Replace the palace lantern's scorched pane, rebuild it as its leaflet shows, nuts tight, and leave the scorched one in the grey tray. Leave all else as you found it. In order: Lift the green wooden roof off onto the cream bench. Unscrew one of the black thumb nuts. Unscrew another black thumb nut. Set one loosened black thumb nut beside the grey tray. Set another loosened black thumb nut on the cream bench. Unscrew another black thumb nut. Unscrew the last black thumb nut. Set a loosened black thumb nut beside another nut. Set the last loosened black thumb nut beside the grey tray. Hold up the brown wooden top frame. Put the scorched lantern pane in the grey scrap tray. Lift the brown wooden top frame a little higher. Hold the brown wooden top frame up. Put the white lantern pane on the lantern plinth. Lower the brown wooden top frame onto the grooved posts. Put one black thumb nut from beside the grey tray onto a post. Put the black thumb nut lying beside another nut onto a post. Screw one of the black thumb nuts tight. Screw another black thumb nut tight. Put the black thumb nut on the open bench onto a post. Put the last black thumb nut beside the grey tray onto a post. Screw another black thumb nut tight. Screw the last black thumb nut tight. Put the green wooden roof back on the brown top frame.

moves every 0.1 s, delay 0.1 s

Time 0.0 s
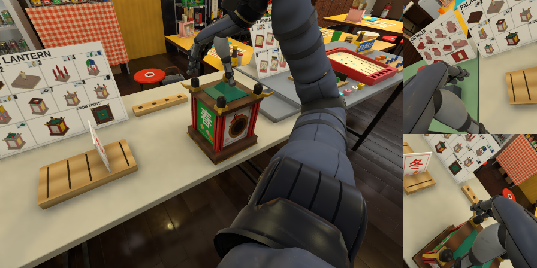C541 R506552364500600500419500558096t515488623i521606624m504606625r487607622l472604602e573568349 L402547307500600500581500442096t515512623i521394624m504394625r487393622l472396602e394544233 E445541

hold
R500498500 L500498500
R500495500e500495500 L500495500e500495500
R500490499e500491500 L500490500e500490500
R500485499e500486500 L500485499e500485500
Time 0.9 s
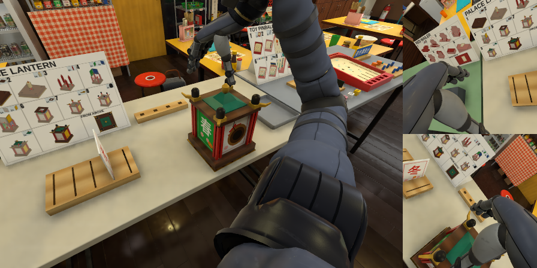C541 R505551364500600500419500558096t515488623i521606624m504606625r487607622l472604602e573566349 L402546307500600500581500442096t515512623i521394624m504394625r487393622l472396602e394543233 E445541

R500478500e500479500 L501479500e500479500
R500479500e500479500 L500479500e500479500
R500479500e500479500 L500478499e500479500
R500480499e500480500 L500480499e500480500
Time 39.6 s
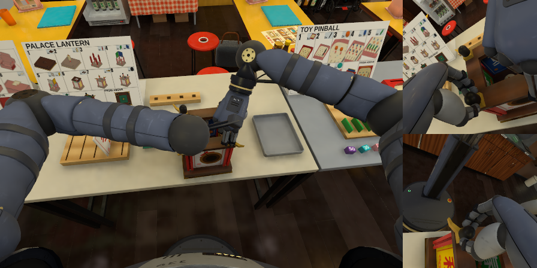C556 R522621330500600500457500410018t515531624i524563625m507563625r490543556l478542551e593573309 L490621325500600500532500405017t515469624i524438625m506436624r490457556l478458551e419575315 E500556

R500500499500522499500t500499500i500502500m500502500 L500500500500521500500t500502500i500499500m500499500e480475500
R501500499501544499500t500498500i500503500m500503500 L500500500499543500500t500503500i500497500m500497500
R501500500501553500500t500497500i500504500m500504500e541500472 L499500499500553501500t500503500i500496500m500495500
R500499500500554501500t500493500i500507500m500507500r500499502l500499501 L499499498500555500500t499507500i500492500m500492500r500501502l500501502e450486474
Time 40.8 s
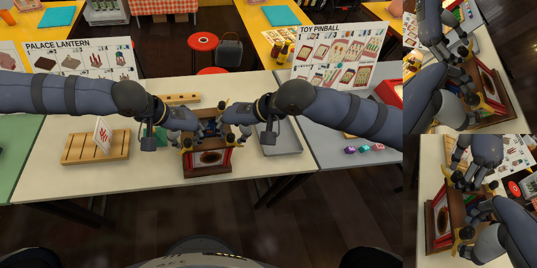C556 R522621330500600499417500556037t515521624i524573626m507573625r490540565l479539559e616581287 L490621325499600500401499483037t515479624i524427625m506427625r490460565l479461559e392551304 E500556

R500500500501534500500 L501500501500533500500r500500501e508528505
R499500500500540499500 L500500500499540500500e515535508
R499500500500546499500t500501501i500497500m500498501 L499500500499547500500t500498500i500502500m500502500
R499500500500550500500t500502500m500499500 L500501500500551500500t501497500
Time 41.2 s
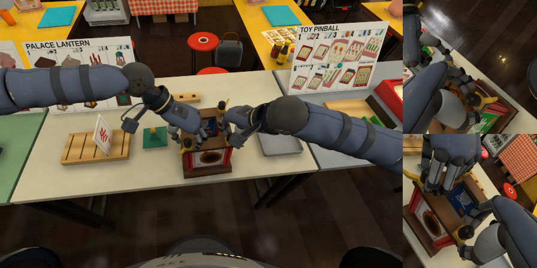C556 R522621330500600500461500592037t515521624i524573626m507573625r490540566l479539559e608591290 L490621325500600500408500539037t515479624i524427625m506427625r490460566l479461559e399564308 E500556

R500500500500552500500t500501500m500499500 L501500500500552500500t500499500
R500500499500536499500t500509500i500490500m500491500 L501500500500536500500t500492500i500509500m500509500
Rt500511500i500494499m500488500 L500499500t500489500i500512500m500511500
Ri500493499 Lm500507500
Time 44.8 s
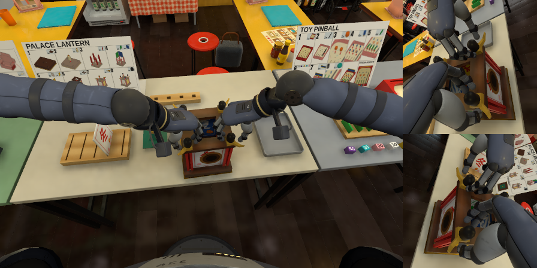C556 R522621329500600499406500534038t515520625i524573626m506573625r490540563l479539557e618573290 L490621325499600500409499459036t515479624i523427625m506428625r490460563l479461557e392549304 E500556

R500500500500531500500r500500502e495529491 L500500501500530499500r500500502e504496503
R500500500501531500500m501500500r500500502l500500502e491531493 L501500501500530500500r500500502e504516504
R500500500501531500500r500500502 L500500500500531500500r500500502e505530504
R499500500500537499500 L500500500500538500500e511541506
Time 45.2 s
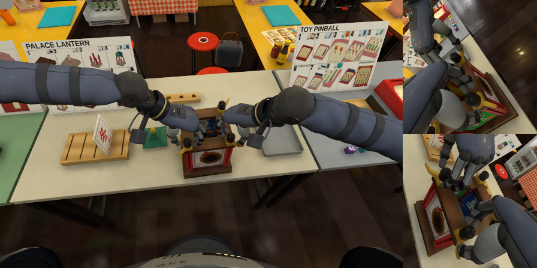C556 R522621329500600500427500569038t515520625i524573626m506573625r490540565l478539558e616583287 L490621325499600500400499499037t515479624i523427625m506428625r490460565l479462559e393550305 E500556

R499500500500545499500t500502500i500498500m500499500l501500501 L500500500500546500500e522537512
R499500500500551500500t500503500i499497500l501500500 L499501500500551500500t500499500
R500501500500554500500t500508499i499495499m500496499r500500499l501500499 L500500501500554500500t501494500i500503500m500502500r500500499l500499499
R500499500500540499500t500508500i500491500m500492500r500499500l500499500 L501499501500540500500t500493500i500508500m501507500r499500500l500499500
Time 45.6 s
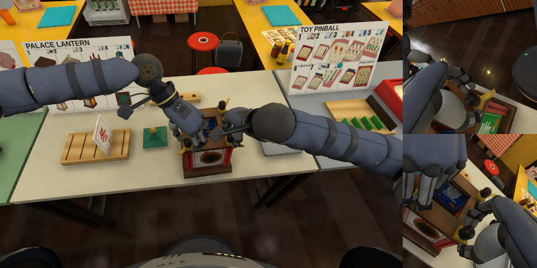C556 R522621329499600500485500599035t515522625i524572626m507572625r490540566l479539560e604593292 L490621325500600500421500561037t515479624i523427625m506428625r490460566l479461559e402564310 E500556

R500499499500517498500t500511500i500489500m500488500r500500501l500500501 L501500500500517501500t500490500i500511500m501511500r500500501
Rt500502500i500499500m500499500r500500501l500500501 Lt500494500m500508500r500500501
R499500499500499499500t501506498i499499499m500500499r500501498l500501498 Lt500498500i500500499m500499500r500500499
Rt501510496i499497498m499500498r500500497l501500497 Lt501494498i500499499m500499499r500500497l501500498
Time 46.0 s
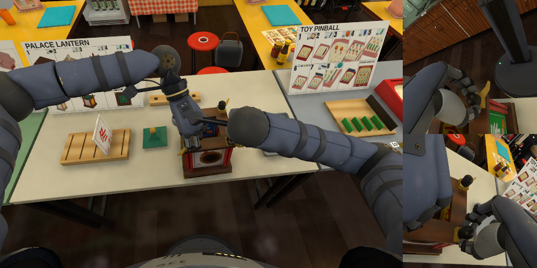C556 R522621329500600500521500598021t515529625i524565626m507565625r490540566l479539560e594598296 L490621325500600500447500585020t515472624i524437625m506436625r490460566l478461559e410565314 E500556

R500500500499499500500i499494498r500500497l501500497 L500500500500499500500t502489496i499501498m500501498
R500500500500485500500t501510497i499492498m500496499r500500497l501500497 L500500500500485500500t501490497i499502499r500500497l501499497e486495494
R500500500500463500500m500496499r500500497 L500500499500463500500t501489498i499505500m499504499r500500497
R500499499500449500500r500500497l500500498 L500499498500449500500t501491498i500505500l500500498
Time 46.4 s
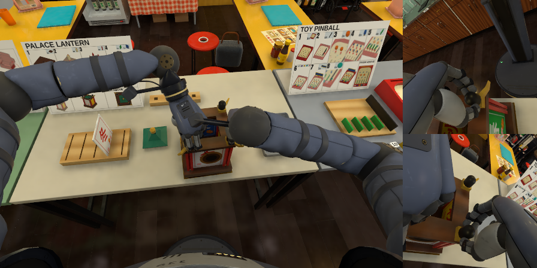C556 R522621329500600500504500600019t515531623i523564625m506564624r490540562l479539556e601594293 L490621325500600500433500574019t515469623i523435624m506435624r490460563l479460557e404564311 E500556

R500499498500446500500r500500497l500500498 L500499498500446500500r500500497l500500498e463489478
R500499499500451501500l500500498 L500499499500452499500t502489497i500505499m500505499l500500498e472480483
R500500500500460502500r500501497l500501498 L500500500501461499500r500499497l500499498
R500500499499465501500e514475499 L500500500501466500500i499505498r500499497l500499498
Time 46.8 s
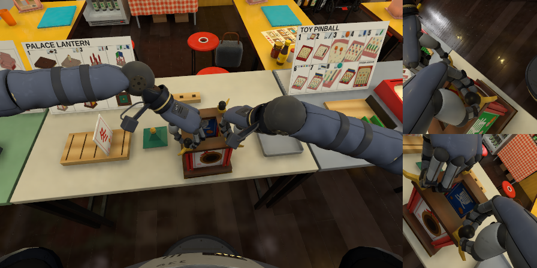C556 R522621330501600500434501576018t515531623i523565625m506563624r490540559l479540553e615584287 L490621325499600500400499508018t514469624i524436625m506436625r490460560l479460554e392557304 E500556

R500500499499466501500e510467506 L501499499500467500500l500499498e494488496
R500500500500467501500r499501498l500501499e505471508 L500500499499467499500
R500499500500467501500 L500500499500467499500t502488497i499505499r500499499l500499498
R500499500500465500500 L501500499500465500500
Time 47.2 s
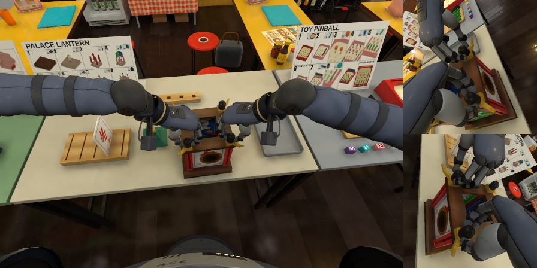C556 R522621329500600500408500539018t515531623i523564625m506563624r490541557l479541552e618574289 L490621325500600500406500465018t514469624i524437625m506436625r490459557l478459552e390555303 E500556

R500500499500460500500r500502499l500501499 L501500500500460500500
R500500499500455500500t500509498i500494498m500498499 L501500501500454500500t502489497m500505498r499499499e521520514
R500500499499451500500t500510497i500493498 L500500501500450500500
R501500499499448500500t501509498i500494498 L500500501500447501500
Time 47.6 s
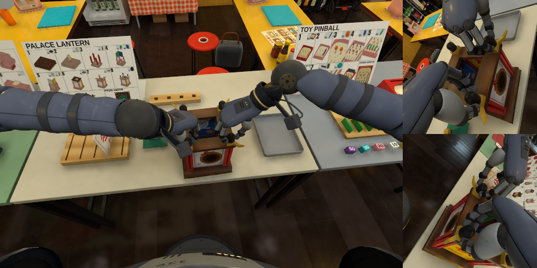C556 R522621330500600500404501471018t514531624i524564625m506564624r490543556l478542551e609574299 L490621325501600500451500413018t515469624i523436625m506436625r490458556l478458551e398565308 E500556

R501500499500446500500t502507499i499495499m500498500e462498529 L500500501500446501500e553521523
R500500499500447500500t502506499m500499500e462490528 L500500500500447501500e554510522
R500500499500465500500i499496499 L500500500500464502500e540501515
R501500500500487500500 L500499500500485502500
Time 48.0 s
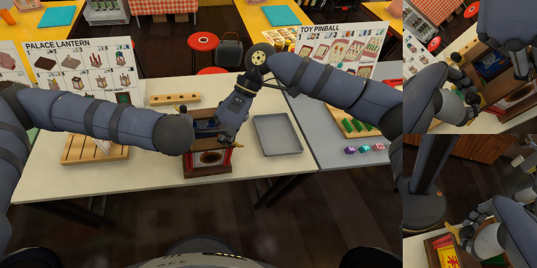C556 R522621329500600500452500412019t514530624i524564625m506564624r490543556l478542551e594572309 L490621325502600500525500403018t515469624i523437625m506436625r489458556l478458550e418570316 E500556

Rt501508498i499495499m500498499
Rt501509498
Rt501508498 Lt501490498m500504499
R500500499500499499500t501503499i500498499m500499500 Lt500496499i500502499m500502499e500494502
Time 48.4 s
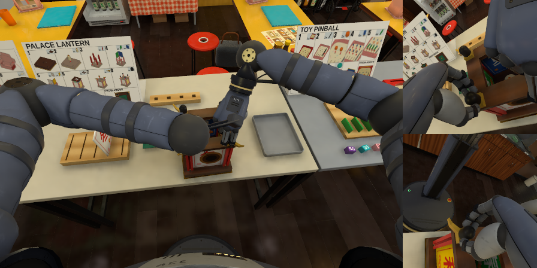C556 R522621330499600500457500410019t514530624i523564625m506564624r490543556l478542551e594572310 L490621325501600500532500405018t515469624i523437625m506436625r489458556l478458550e419571316 E500556

Rt500499500i500501500m500501500 Lt500501500i500499500m500499500e501489503
R500500500500517500500t500498500i500502500m500502500 L499500500500517500500t500502500i500498500m500498500e486481498
R500500500500541500500t500497500i500504500m500504500 L499500500500540500500t500503500i500497500m500497500
R500500499501552500500t500496500i500504500m500505500 L499500499500552500500t500503500i500495500m500496500
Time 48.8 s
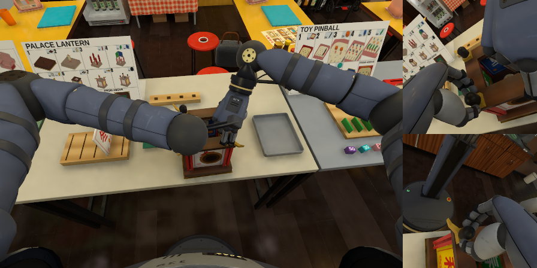C556 R522621329500600500448500414022t514529624i523565625m506565624r490543556l478542551e595572308 L490621325500600500522500402021t514471624i524436625m506435625r489458556l478458550e417566316 E500556

R500500499501554500500t500493500i500506500m500506501r500498504l501498502e540498471 L499500498500554500500t500507500i500493500m500494500r500500503l500502503
R500499500500553501500t501494500i500505500r500499503l500499503 L499499499500553500500m500495500r500501504l500501503
R500499500500550501500m501503501r500498507l501498505 L499499499500550500500m500496500r500502507l501502506
R500499500500544501500r500500504l500499503 L500500500500544499500i500498500l501501503
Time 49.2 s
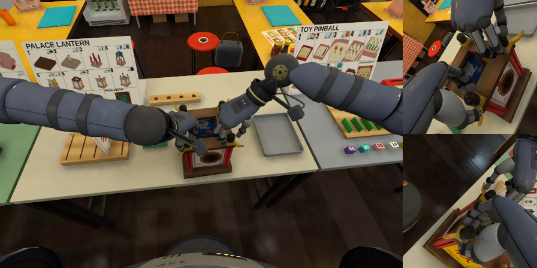C556 R522621330501600500403501477034t514522624i523571625m506571625r490542558l478541553e611572297 L490621325499600500446499416033t515477624i524429625m506429625r490458558l478459553e397557308 E500556

R500499500501537502500r500500504l501498503 L500500501500537499500r500500504l501502504
R499500500501532501500m500501500r500500502l501499503e508509488 L500499501500532499500r500500502l501501503e499477499
R500500499500530500500r500500502e502520489 L500499501500530499500r500500502
R500500500500530500500r500500502l500500502e497526491 L500500501500530499500l500500502
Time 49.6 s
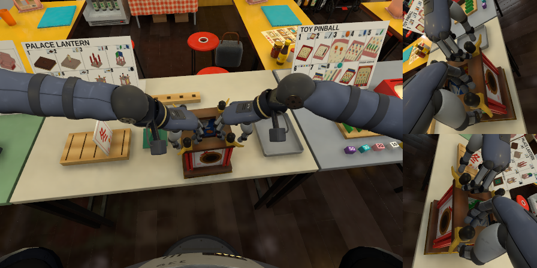C556 R522621329500600500409500541037t515521624i523573625m507573625r490541564l479539557e618575289 L490621325499600500406499466037t515479624i524427625m506427625r490459564l479461558e393546304 E500556

R500500500500530500500r500500502e493530493 L500500501500530500500r500500501e503509503
R500500500500530500500r500499501l500500501e489528496 L500500501500529500500e502529503
R499500500500532500500r500499501 L500500500499532500500r500500501e505537504
R499500500500541499500 L500501500500541500500e516539509
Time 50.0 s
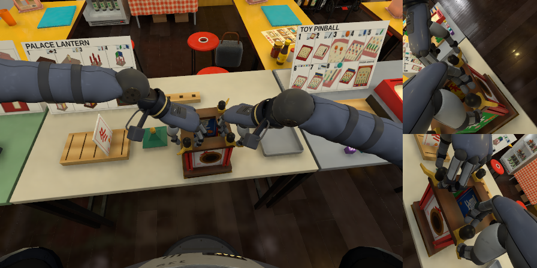C556 R522621329499600500437500577037t515521624i523573625m506573625r490541566l479539559e613587287 L490621325499600500401499511037t515479624i524427625m506427625r490459566l478461559e394555306 E500556

R500500500500549499500 L500501500500549500500t500497500i500503500m500503500
R500500501500552499500t500504500i500498500m500498500r500500499 L500500500500553500500t501496499i500501500m500501500r500500499
R500500500500549499500i500496500m500496500r500499500 L501500500500549500500t500496500i500503500m500503500r500501500
R500499499500529499500t500511500i500488500m500488500r500500501 L500500500500529500500t500489500i500510500m500510500
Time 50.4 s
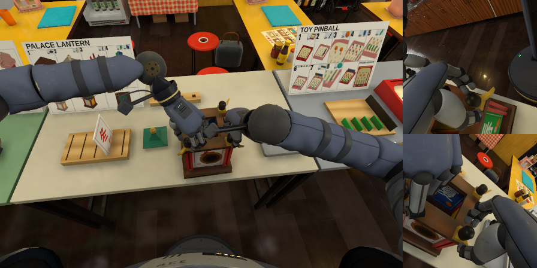C556 R522621330499600500496500600036t515521624i523572625m506573625r490540566l479539559e601595293 L490621325500600500427500569033t515477624i524429625m506429625r490459566l478461560e404563311 E500556

Rt500510500i500489500m500488500r500500501 Li500511500m500511500
R499500499t500503499i500499499m500498499r500501500 L500500499t500499500i500503500m500501500
Rt501506498i500499498m500500498r500500497l500501498 Lt501498499i500497500m500498500r500499499l501500499
R500500500500499499500t501510497i499497498m500499498l501500497 L500500499500499501500t502492497i499498499m500499499r500500497l501500497
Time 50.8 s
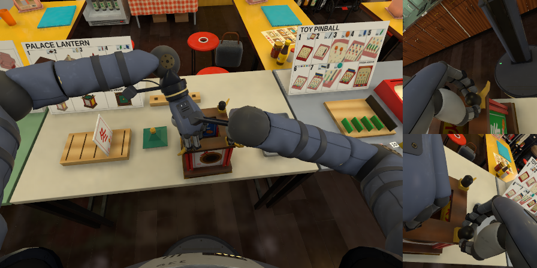C556 R522621330499600500521500598021t515529624i524565625m506564625r490540566l479539559e593599296 L490621325501600500447501585021t514472625i524436625m506435625r490460566l478461560e410564314 E500556

R500500501500494499500r500500497l501500497 L500500500500494501500t502489497i499502499m500503499
R500500500500474500500t501509498i499494499m500496499r500500497l501501497 L500500499500475500500m500503498r500500497e479497490
R500499499500455500500t501510498r500500497l501500498 L500500498501455500500t501489497i500505499m500505498r500500497l501499497
R500499499500447500500r500500497l500500498 L499500499501447500500
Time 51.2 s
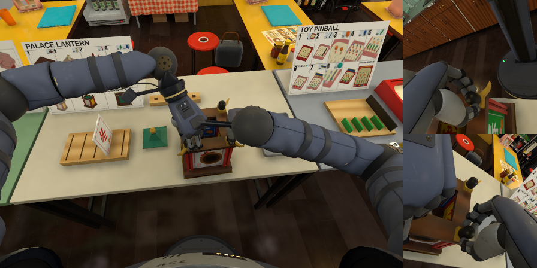C556 R522621329500600500494500600018t516530624i523564625m506563624r490540562l479540555e603594292 L490621325500600500426500568018t515469623i523435625m506435624r490460563l479461557e402563310 E500556

R500500499500447501500i499493499m499496499r500500497l500500498 L499499499500447499500r500500497e467482480
R501500500500455502500t500510497l500500498 L500499500500455499500m500504499r500499497l500500498
R501500500500463501500r500501497l500501498e518477495 L501499500500464499500l500500498
R500500500500467501500e512470503 L501499500500467499500t503490498r500499497l500500498e492486494
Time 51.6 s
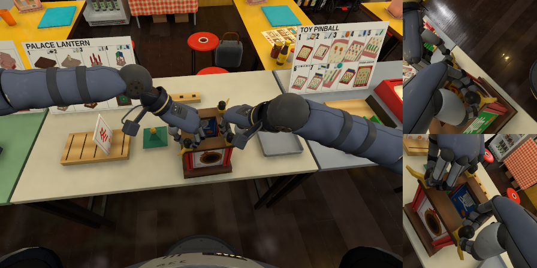C556 R522621330501600500429500571018t516531624i523564625m506563624r490540559l479540553e616583287 L490621325499600500400499502018t514469623i524436625m506436624r490460559l479460554e392557304 E500556

R500500500499467501500e508466508 L500500500500467499500
R501500500499466501500r499501499l500501499 L501500499500467500500
R501500500500467501500 L501500499500466500500t502490497r500499499l500499499
R500500500500463500500 L501500500500463500500
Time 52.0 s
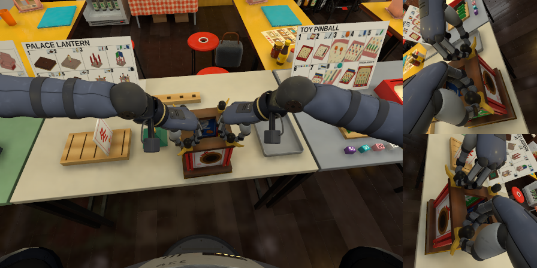C556 R523621330500600500404500527018t515531624i523564625m506563624r490541557l479541552e617574290 L490621325499600500412499453018t515468624i524436625m506436624r490459557l479460552e391557303 E500556

R500500500500457500500m501496498r500501499l500501499 L501500500500457500500t502489497i499506499m500505499r500499499e516517511
R500500500500453500500 L501500501500452500500
R501500500500449500500 L501500501500449500500
R501500500500447500500e464498529 L501500501500447501500r499498499l500499500e548522524
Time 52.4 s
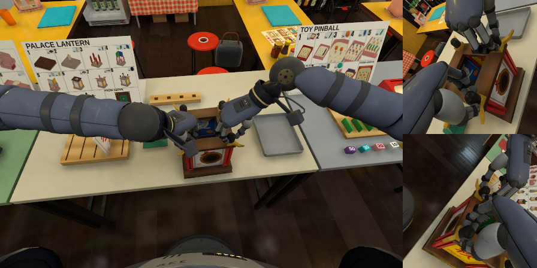C556 R522621330500600500404500471018t515531624i523564625m506563624r490542556l478542551e610574297 L490621325501600499451500413017t515469624i524436625m506436625r490458556l478459551e397563307 E500556

R500500500500446500500t501508498i500495498m500496499r500501500 L500500500500445501500e554518523
R501500500500454500500t500505499i500497499m500498499e466491524 L500500500500453501500t502493498i499503499m500503499r500499500e548505519
R501500499500475500500t500501500i500499500m500499500r500499500 L500500500500474502500t500499500i500501500m500501500r501501500l500501500e529494512
R501500499500500499500t500499500i499501500m500501500r500499500 L500500500500500502500t500501500i500498500m500498500e505484505
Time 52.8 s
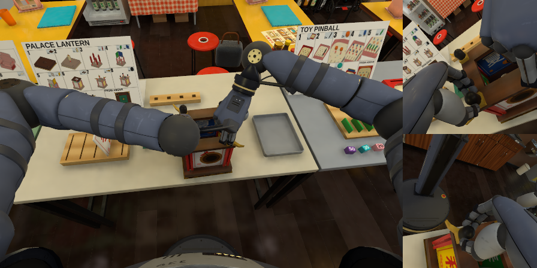C556 R522621330499600500452500412018t515530624i524564625m507563624r490543556l478542551e595573309 L490621325502600500526500403018t514469624i524437625m506437625r490457556l478458551e417570315 E500556

R500500499500528499500t500498500i499503500m500503500 L500500499499528501500t500502500i500497500m500497500r500501500e478475496
R500500500500548500500t500497500i500504500m500504500 L500500499499547501500t500503500i500495500m500495500
R500500500500555500500t501494500i500507500m500507500r500500501l500499501e541499471 L500500499500554501500t500506500i500493500m500493500r500501502l501500501
R500500499500554500500t501493500i500507500m500507500r500498503l500499503 L499500499500554500500t500507500i500494500m500494500r500503503l501502503
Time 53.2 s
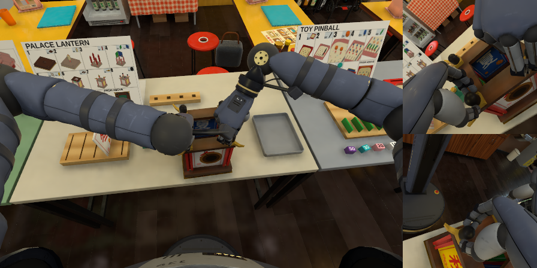C556 R522621330501600500419500441025t514527624i523567625m507567624r490542556l478542550e606573301 L490621325500600499483499401025t514473624i524433625m506433625r490458556l478459551e404559312 E500556

R499499500501551501500i500505500m500505501r500499506l501497504 L498499499500551499500t501506500r500501506l501501505
R499499500501548501500l501498505 L498500499500548499500i500498500m500498500r500501504l500501503
R500499499500541501500r500500503l500499503 L499500500500541499500r500501503l500500502
R500499500500534501500r500500502l500500502e511503487 L500499501500534499500r500500502l500500502
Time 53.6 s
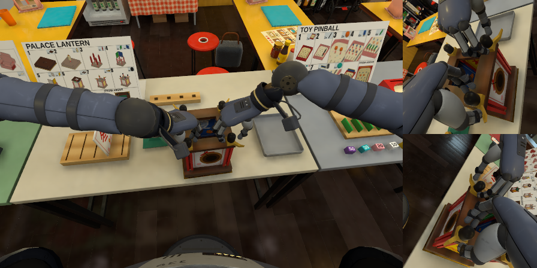C556 R522621330501600500401501511037t515521624i523573625m507573625r490541562l479539555e617571292 L490621325499600500420499440037t515479624i524427625m506427625r491460562l478461555e392551304 E500556

R500500500501531501500r500500502l500500502e504514489 L500499501500531500500r500500502
R500500500501530500500r500500502e500524490 L500499501500530500500r500500502
R500500499500529500500r500500502l501500502e495528492 L501500501500529499500r500500502l500500502e505498504
R500499500500529500500r500500502e491530494 L500500501500528500500e502519503
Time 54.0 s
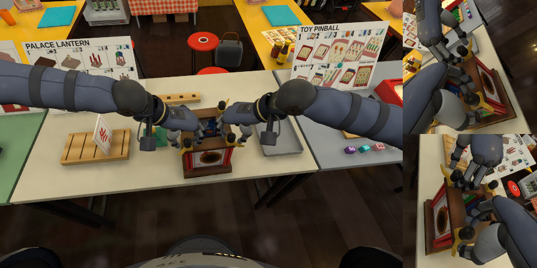C556 R522621330500600500417500556037t515521624i523573625m507573625r490541564l478539558e617580287 L490621325499600500401499483037t515480624i524427625m506427625r491461564l478461557e393545305 E500556

R499499501501529500500l500500502 L500500501500528500500e502531504
R499500500500535500500l500500501 L499500500500535500500r500499501l501500501e508540505
R499501500500544500500 L499500500500545500500e520540511
R500501500500551499500t500502500i500499500m500498500 L500501500499551500500t500498500
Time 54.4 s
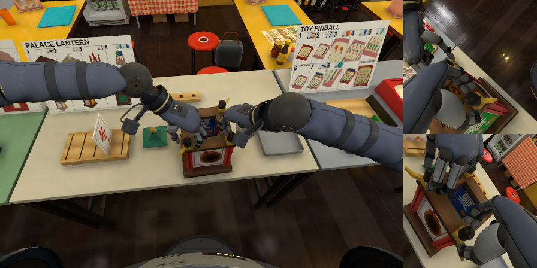C556 R523621330500600500455500589037t515521624i523573625m507573625r490541566l479539559e609590289 L490621325499600500406499533037t515480624i524427625m506427625r491460565l479461559e398561308 E500556

R500500500500554499500t500506499i500497499m500496499r500500499l500500499e451524525 L501501500500554500500t500494499i500502500m500502500r499500499l500500499
R500499500500542499500t500507500i500493500m500492500r500500501l501500500 L501500500500542500500t500493500i500507500m500507500r499500500l500500501
R499500499500519499500t500510500i500489500m500489500 L500500500500520501500t500489500i500511500m500511500
Rt500503501i500490500m500493500r500500501l500500501 Lt500491500i500511500m500511500r500500501l500500501
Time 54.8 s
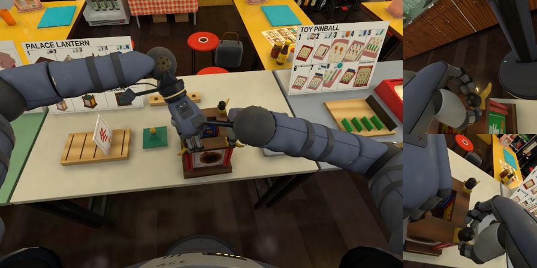C556 R522621329499600500521500598027t515526624i523569625m507567625r490541566l479539559e594597296 L490621325501600499446501584028t515474624i524431625m506431625r490460565l479461559e410564314 E500556

Rt500495500i500495500m500495500 L500499499501499501500t500498500i500501500m500501500
Rt500501499i500500499m500498499 Lt501494498i499499499m500500499r500500498l500500498
R500500500t500507498i500498499m499496498r500500498l500500499 L500500500500499500500t501488496i499501499m499502498r500500497
R500500500500486500500t501512498i499496499m499496498r500500497l501500497 L500500500500487500500t501489497l501500497
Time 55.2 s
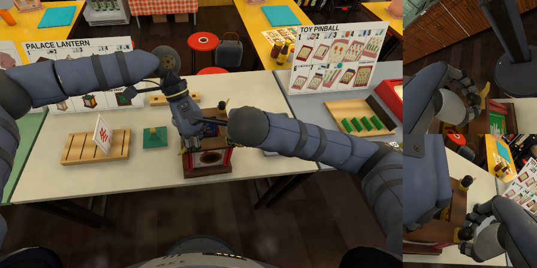C556 R522621330500600500521500598021t515526624i524563625m507562625r490541566l478539560e594597296 L490621325500600500447500585020t515471624i523436625m507435625r490460565l479461559e410564314 E500556

R500500499500464500500 L500500499500465500500t501489497i500506499m500506498r500500497e473495487
R501499498500451500500i499496499m500496498r500500497l501501497 L500499499500451500500r500500497l501499497
R501499498500446500500t499509498i499495498m500495498r500500497l501501497 L500499499500447500500e464488479
R500499500500450501500t499510497i499494498m500494498 L500499499501451499500t502489497r500500497l500500498e471481482
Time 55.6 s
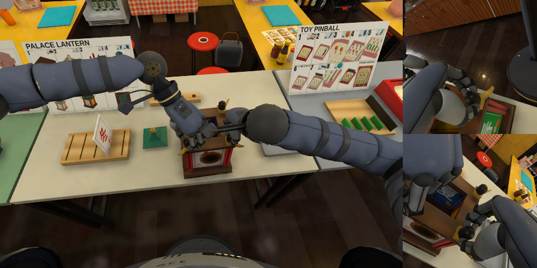C556 R522621330500600500476500597018t516530624i523563625m506561625r490541563l479539557e606591292 L490621325499600500415499553018t514469624i524437625m506436625r490460562l479460556e400562309 E500556

R500499501500460501500r500500497l500500498 L500499500501460499500l500500498
R501500500500466501500t498510497l500500498e515476497 L500499500500466499500t503489497r500499497l500500498
R501500499500468501500m500495498r500500497l500500498e512469503 L501499499500468499500e494485496
R501499500500468501500e507468507 L500499499500468500500r500499498l500499498
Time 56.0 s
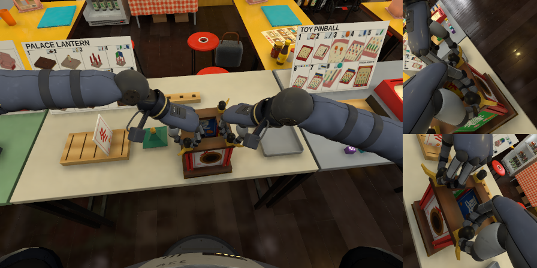C556 R522621329501600500419501558018t516530624i523563625m506561625r491540559l479540553e617577288 L490621325500600500401500485018t514469624i524437625m507436625r490460559l479460553e391553303 E500556

R501499500500467501500r499501498l500501498 L501499499500468500500
R501499500500467501500 L501500499500467500500
R500500500499463500500 L500500500500462500500r500499499l500499499
R500500500500457500500r500501499l500501499 L500499500500456500500
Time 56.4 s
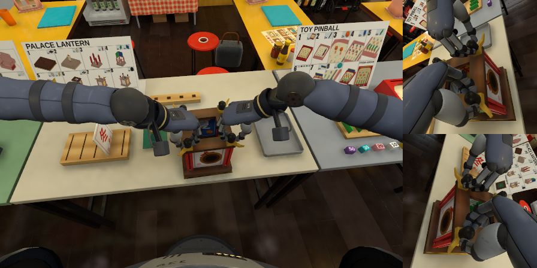C556 R522621329500600500401500511018t515530624i523563625m506561625r490541557l479541551e615573293 L490621325500600500421499439018t514469624i524437625m507436625r490459557l478459552e392558304 E500556

R500500500500452500500 L501500501500452500500e530518519
R501500500500448500500 L501500501500448501500t503489497i498505498r499499499
R500500500500446500500t498510497r500501499e462499530 L500500500500446501500
R500500500500446500500e460492530 L500500500500445501500e554517522
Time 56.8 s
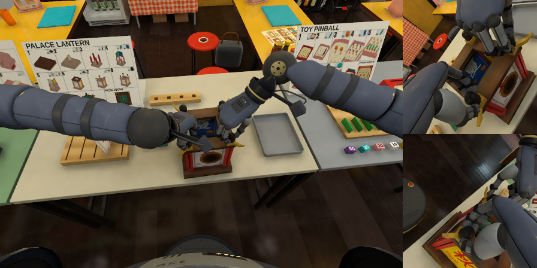C556 R522621329500600500414500449018t515530624i523563625m506561625r490542556l478542551e606574301 L490621325501600499473500404018t514469624i524437625m507436625r490458556l478458551e402565310 E500556

R500500500500459500500 L500499499500458501500e544504517
R500500500500481499500 L500499499500480502500
R500499500500495499500
hold
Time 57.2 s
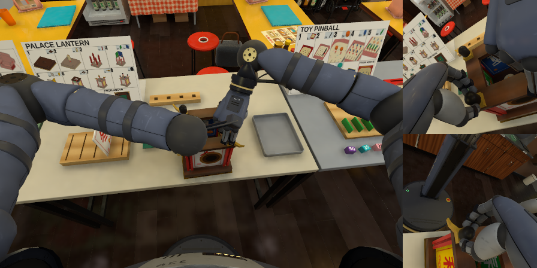C556 R522621329500600500457499410018t514530624i523563625m506561625r490543556l478542551e593572310 L490621325500600500532500405018t515469624i523437625m507436625r489458556l478458551e419568316 E500556

hold
R500500500501499500500t500505499i500497499m500497499 L500499500500499500500t501495499i500503499m500503499e501496501
R500500499501502500500t499500500i500499500m500499500 L500499500500502500500t499500500i500501500m500501500e500488502
R500500499500522500500t500498500i500502500m500502500e517499491 L500500500500522500500t500501500i500498500m500498500e482476498
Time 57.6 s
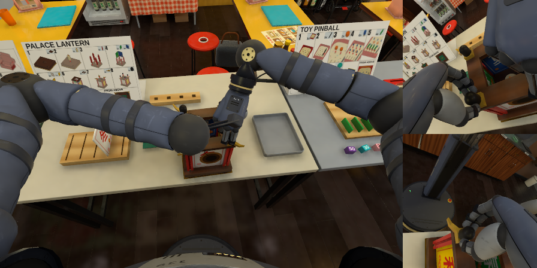C556 R522621330500600500457500410018t515529624i523563625m506562625r490543556l478542551e594572310 L490621325500600500532500405018t515470624i523436625m507436625r489458556l478458551e419566317 E500556

R501500500500544500500t500498500i500503500m500503500 L500500499500543500500t500502500i500497500m500497500
R501500499500553500500t501497500i500505500m500504500 L500499499500553500500t500503500i500496500m500495500
R501500499500554500500t501493500i500507500m500510500r500499502l500499501 L500499499500554500500t500507500i500493500m500493500r500501502l500501501
R500499500500552500500t500494500i500507500r500497503l500498505e533493473 L499500499500552500500t500507500r500502506l501502505
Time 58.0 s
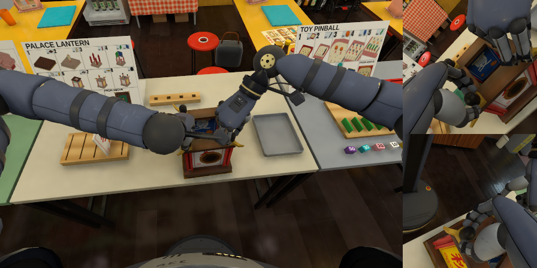C556 R522621330501600500412501453025t514526624i523567625m506565625r490543556l478542551e609572299 L490621325499600500469499405025t515473624i523433625m507432625r489458556l478458551e400557310 E500556

R500499500500549501500t500496500r500498506l500499504 L499501499500550499500r500500505l500501503
R500499500501543501500m500502500r500499504l501498504 L499500500500543499500r500501503l501501506
R500500500501535501500r500500503l501499504 L500499501500535499500r500500502l501501504
R500499500500531501500r500500502l501499504e507506490 L500499501499531499500r500500502
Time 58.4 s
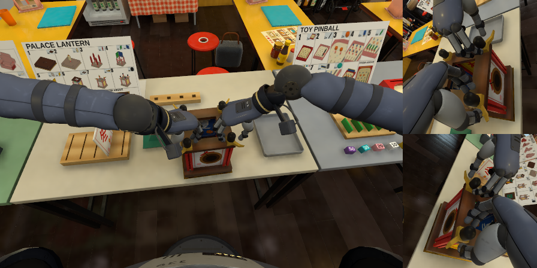C556 R523621330501600500401501514037t514521624i523572625m506574625r490540561l478540555e617570292 L490621325499600500419499442036t515479624i523428625m507428625r490459561l478460555e393551305 E500556

R500500499500529500500r500500502e502518491 L500499501499529499500i500499500r500500502
R500500500500528500500r500500502e498525492 L500499501500528499500r500500502l500500501
R499500500500528500500r500500502l500500501e494526495 L500500501501527500500r500500502l500500501e502509502
R499500500501529500500r500500502e490526498 L500501500500528500500r500500502e500527502
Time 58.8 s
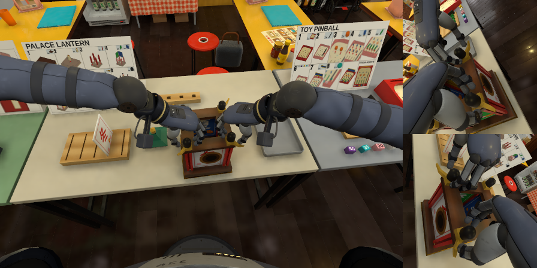C556 R522621330500600499420500561038t514521624i523572625m506574625r490540564l479539559e617579288 L490621325500600500401500488037t515479624i523427625m507428625r490459564l479461559e394545305 E500556

R499500500501531500500r500500502e494515501 L499501500499531500500r500500502e503537503
R500500500500539500500e479521510 L499500500500539500500e512542507
R500500500499548499500t501503500i500497500m501496500 L500500500500548500500t500497500i500502500m500503500
R500501500499552499500i500499500m501498500 L500501500500553500500i500500501m500501500
